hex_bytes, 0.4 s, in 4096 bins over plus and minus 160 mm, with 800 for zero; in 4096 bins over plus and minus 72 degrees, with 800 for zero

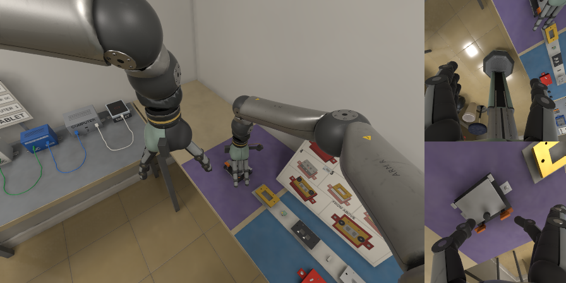R 106 665 488, 0 100 -2, 12 -2 -99, 71, tips 0 -46 145, 23 98 133, 0 43 146, -23 102 130. L -86 363 265, 0 100 0, 100 0 0, 126, tips 0 76 145, 23 -74 147, 0 -74 147, -23 -74 147. Base. Camera 1588, 0 72 69, 100 0 0

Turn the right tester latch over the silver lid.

80183F7FF80E7FE9587878007D07FF8007FB8048007DF7FF8007FB800800800800800800800000800800800800800800800800800800800800800800800
